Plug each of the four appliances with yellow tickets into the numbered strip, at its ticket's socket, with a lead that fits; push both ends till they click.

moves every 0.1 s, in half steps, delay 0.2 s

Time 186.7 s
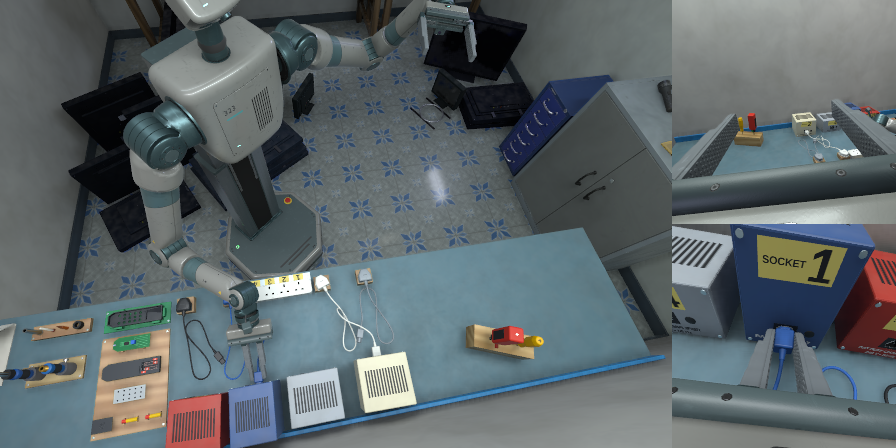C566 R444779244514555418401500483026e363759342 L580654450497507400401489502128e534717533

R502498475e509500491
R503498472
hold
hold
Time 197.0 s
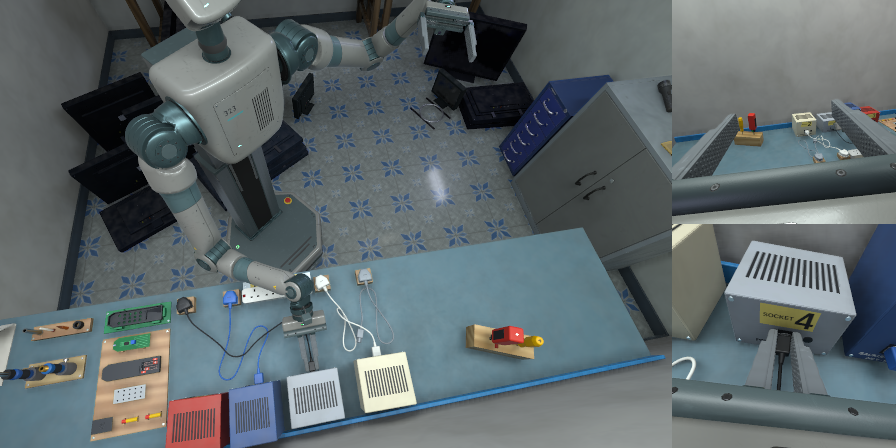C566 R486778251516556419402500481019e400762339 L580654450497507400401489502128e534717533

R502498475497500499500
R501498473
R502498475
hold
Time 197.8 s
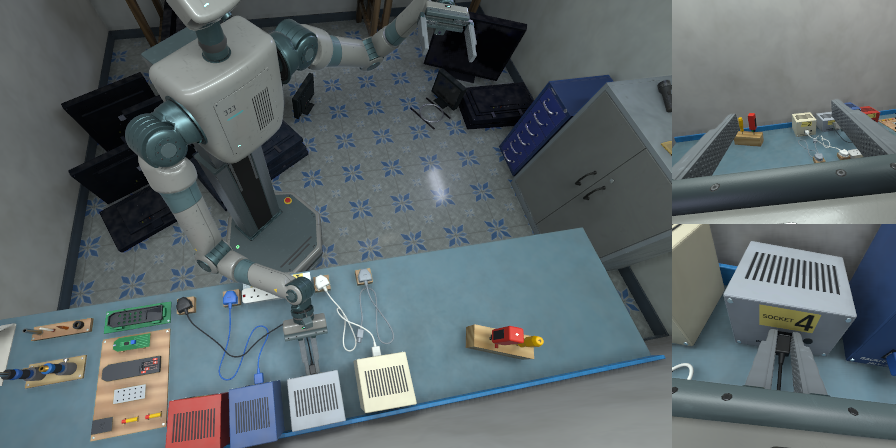C566 R486778249516556419402500481019e401761338 L580654450497507400401489502128e534717533

R498498496500500500515
R499498498
R497498499
hold
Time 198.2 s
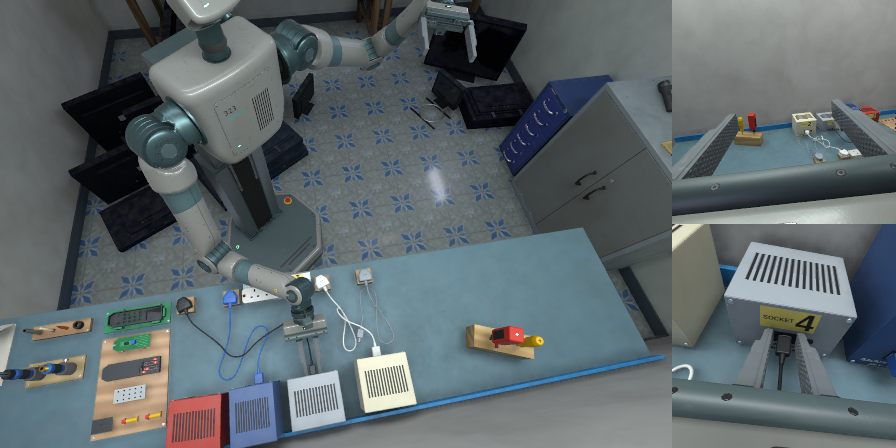C566 R486779249515557419402500481034e401761338 L580654450497507400401489502128e534717533

hold
hold
hold
hold
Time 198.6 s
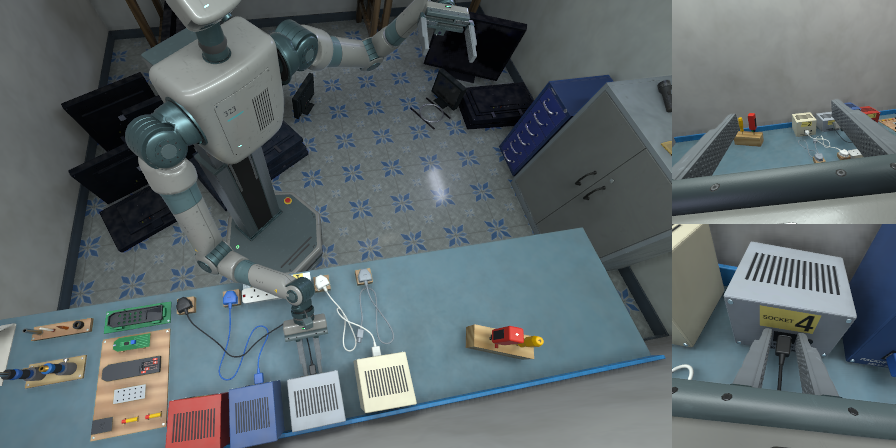C566 R486778249515556419402500481034e401761338 L580654450497507400401489502128e534717533

R497492504
R496484506
R494470516
R493456523
R493448528e509502509
R493444528
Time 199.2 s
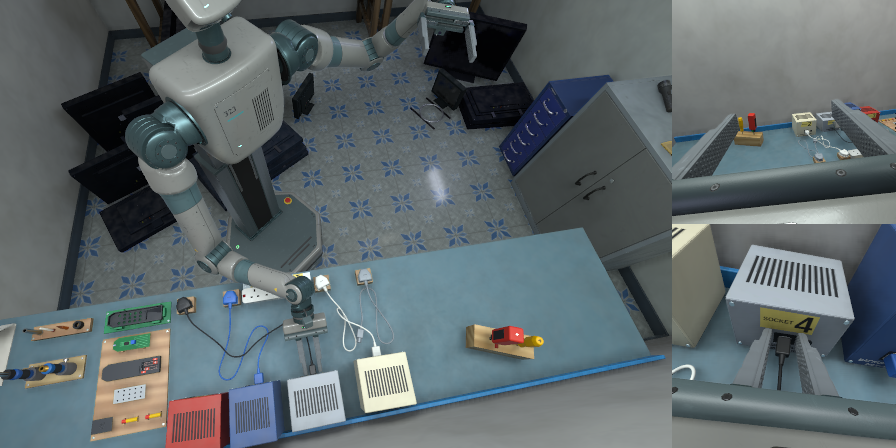C566 R486776250515556419402500481034e401761338 L580654450497507400401489502128e534717533

R493454523
R494466516
R495480509
R497490504
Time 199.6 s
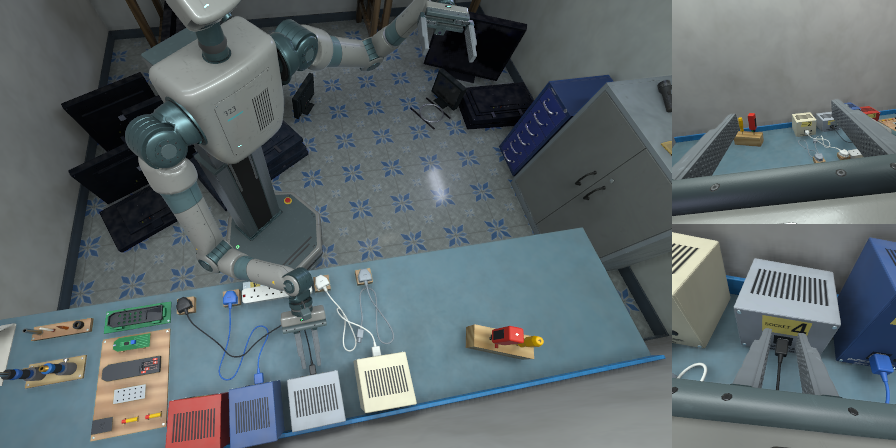C566 R485767254516556419402500481034e402761339 L580654450497507400401489502128e534717533

hold
R498498501
hold
hold
B499503496
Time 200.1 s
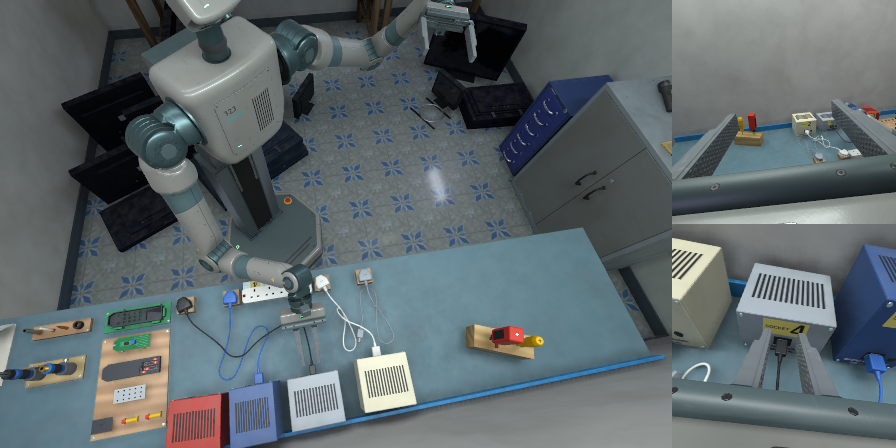C566 R485766255515556419402500481034e402761339 L580654450497507400401489502128e534717533

B498512484
B495524467
B493537451
B492546439
B492552432
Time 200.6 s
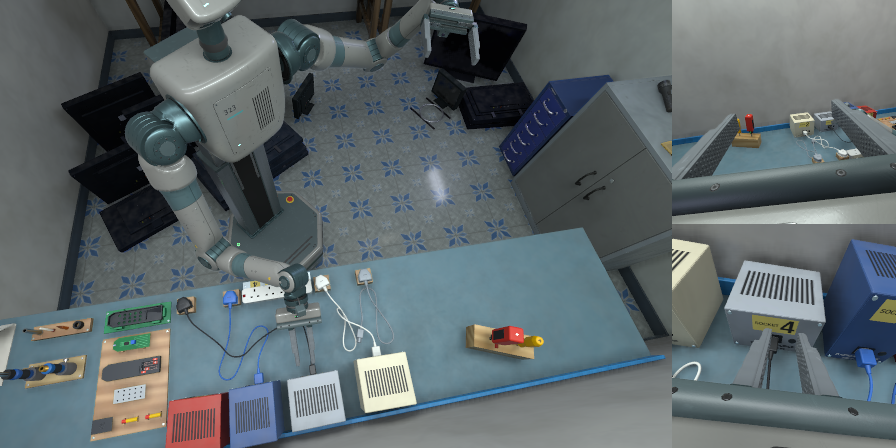C566 R477766256510557418401500487034e399761348 L583653444491507401401489508128e546717530

B491554429
B491551432
B492545439
B494536451
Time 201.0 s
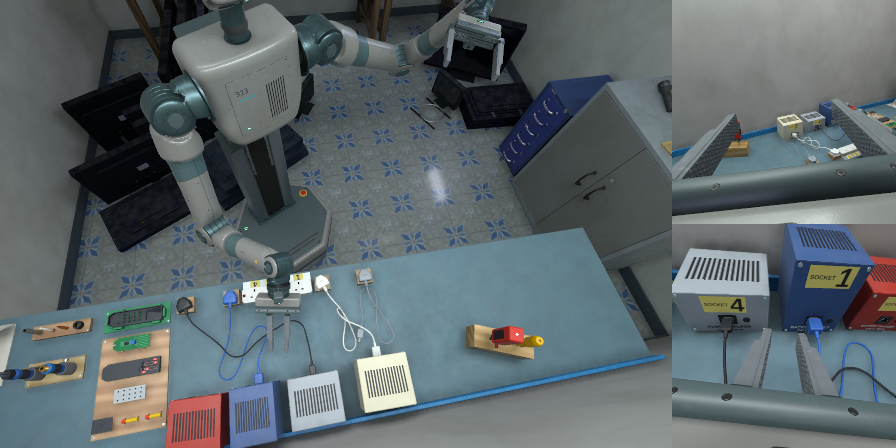C566 R454766267494556417400500507034e395761372 L596654431472507404404488527128e575717521

B496524467
B498511484
hold
hold
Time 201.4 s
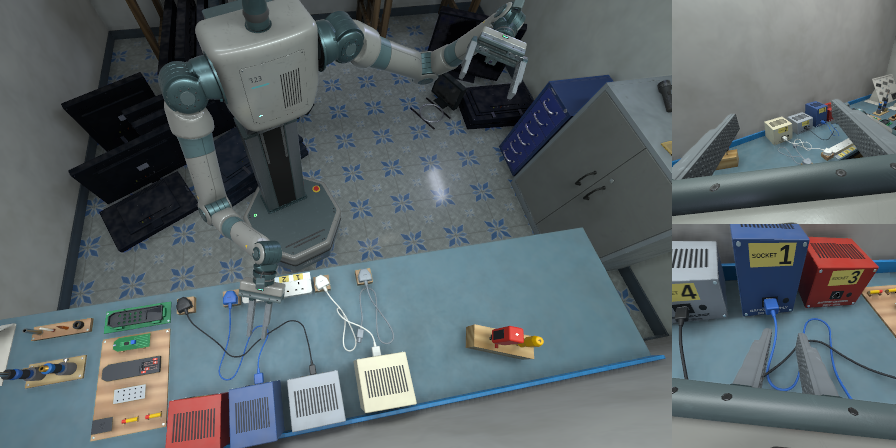C566 R441766275484556419402500519034e394761384 L602654420460507409409488539128e590717514

hold
hold
hold
hold
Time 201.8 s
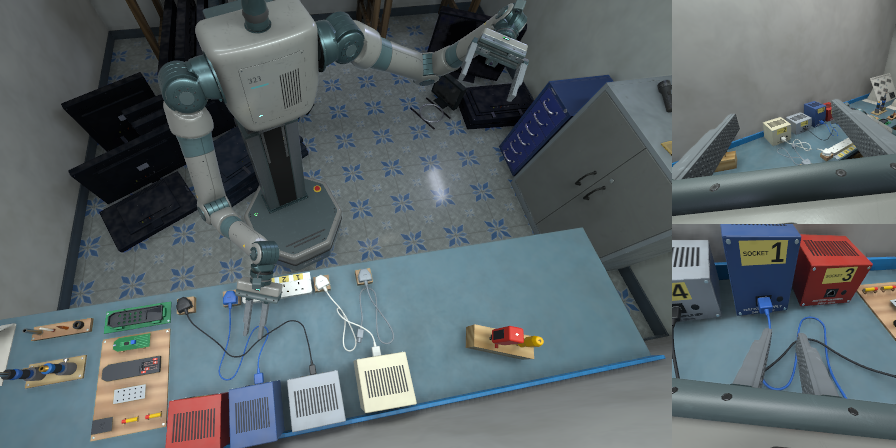C566 R439766275484556419402500519034e394761384 L600654419460507409409489539128e589717514

hold
hold
hold
hold
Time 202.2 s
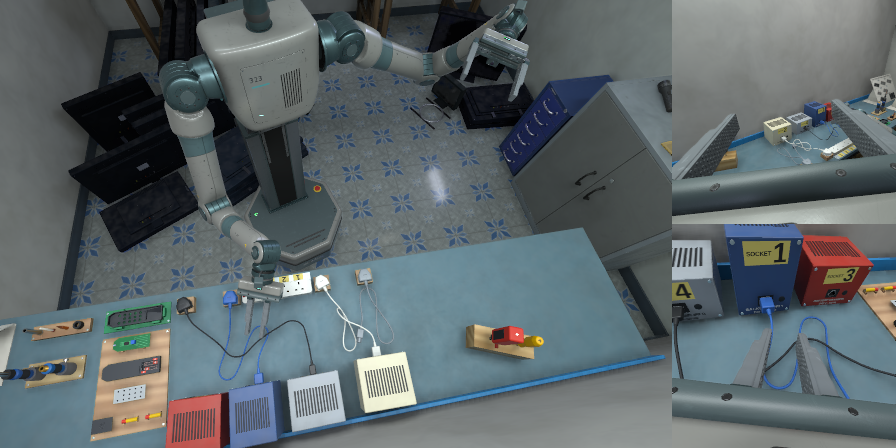C566 R440766275484556419402500519034e394761384 L601654420460507409409489539128e589717514

hold
R489498505500498500538
R477500508500496500500
R455502517502492499500
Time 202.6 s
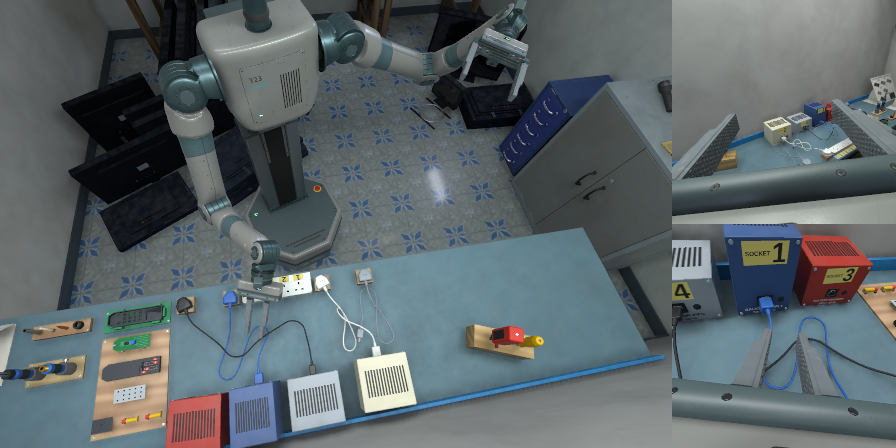C566 R440766275484556419402500519034e394761384 L601654420460507409409489539128e589717514

R434504524502488499500
R407504532502484499500
R388504539502480499500
R377506544503478501500e341476556
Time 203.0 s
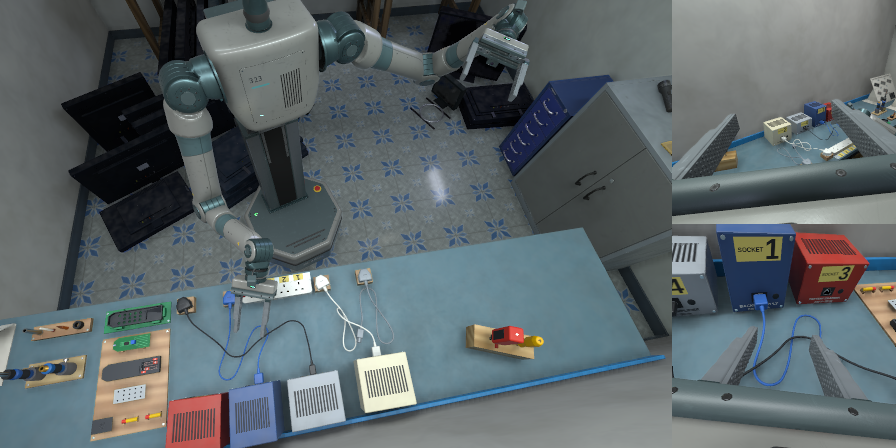C566 R431766278489557419401500514072e382762388 L601654420460507409409489539128e589717514

R372506548504478500500e335462562
R372506548504478500500e333448567
R372504548504478500500e327432569
R372506548502476499500e328414571
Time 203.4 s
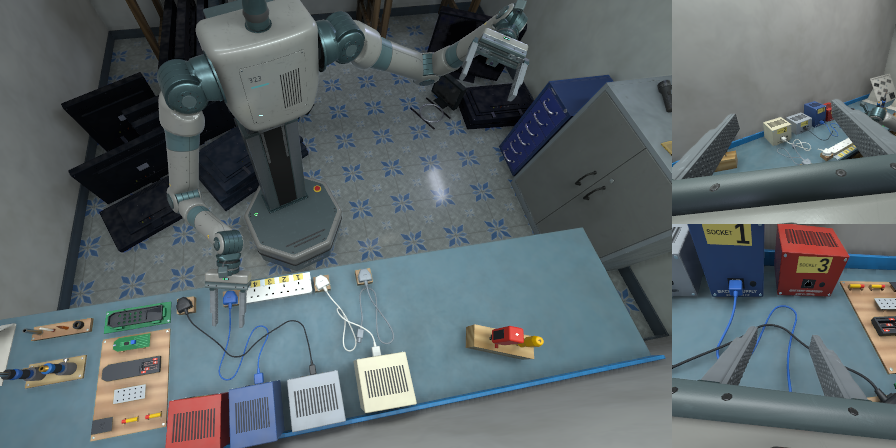C566 R414767284497558419400500503072e356756397 L601654420460507409409489539128e589717514

R372504548502476499500e333400573
R374506547502476499500e345388574
R380506545503478501500e363382570
R399518538503482501500e396398562
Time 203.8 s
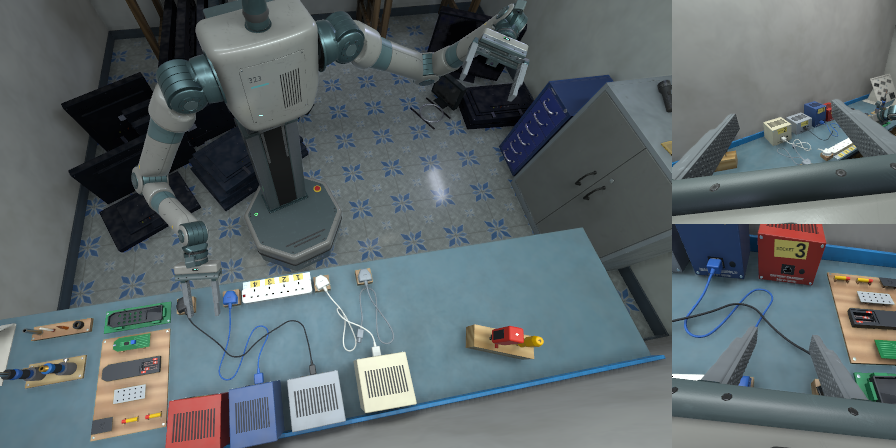C566 R393769292508559420401500490072e328742409 L601654420460507409409489539128e589717514

R421528530503486501500e431424550
R451534518e467462533
R474532510
R489522505
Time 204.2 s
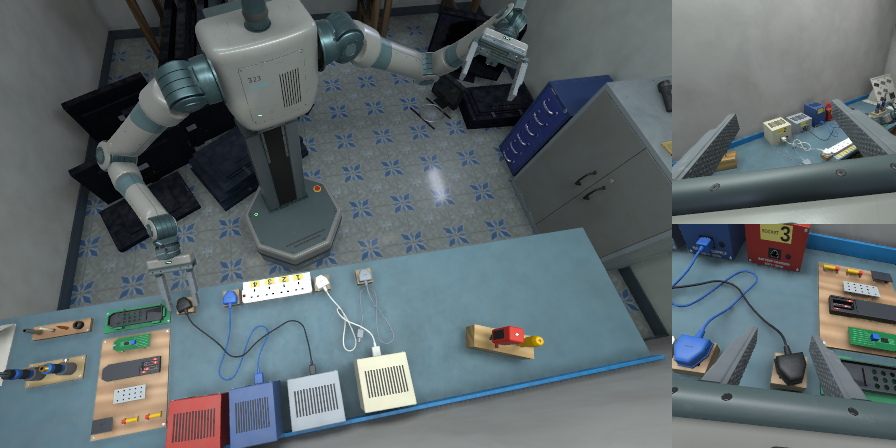C566 R378772298516561422402500479072e314727418 L601654420460507409409489539128e589717514

hold
hold
hold
hold
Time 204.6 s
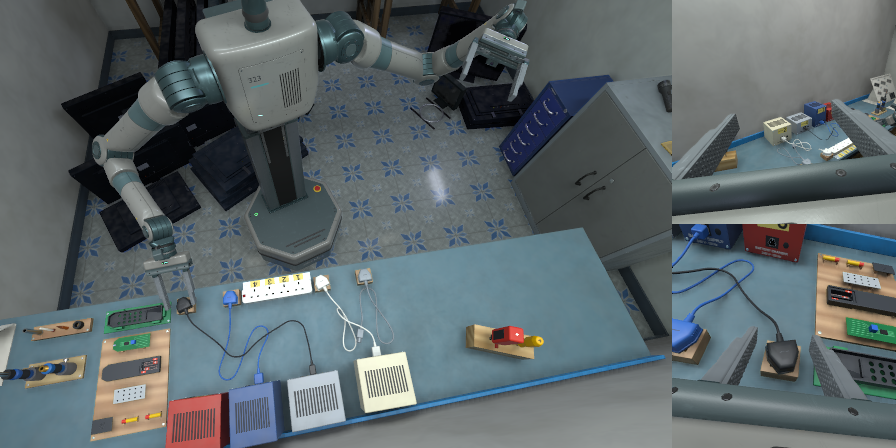C566 R376775299517561422402500479072e314728419 L601654420460507409409489539128e589717514

R498504501
R497510499
R497520499
R497528499
R498528501
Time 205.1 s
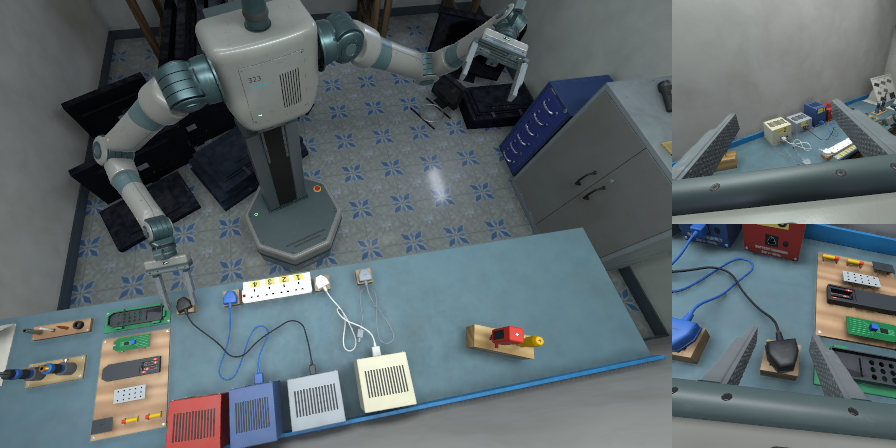C566 R375777298517561422402500479072e315728419 L601654420460507409409489539128e589717514

R498522501
R498512501
hold
hold
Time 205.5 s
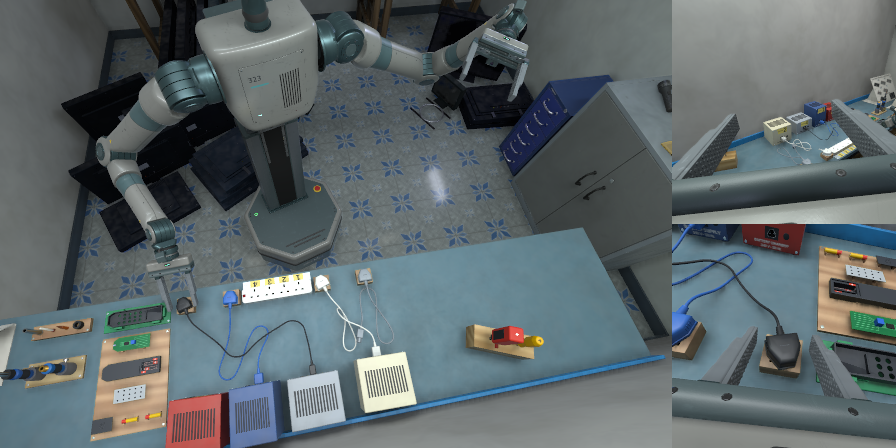C566 R375780298517561422402500479072e316730420 L601654420460507409409489539128e589717514

hold
R499500503499500498460
R499500503499500498460
R498500501500500500460
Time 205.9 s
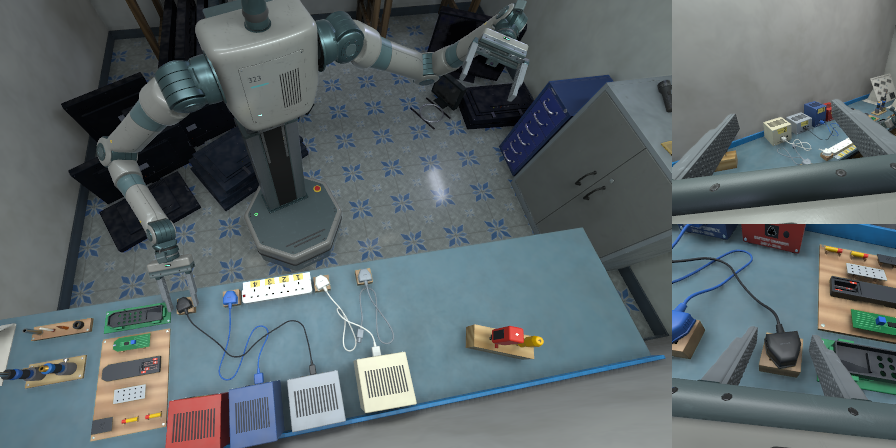C566 R375781298517561422402500479071e316730420 L601654420460507409409489539128e589717514

R498498501500500500460
hold
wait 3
R498492501500502500500
R498486501500508500500
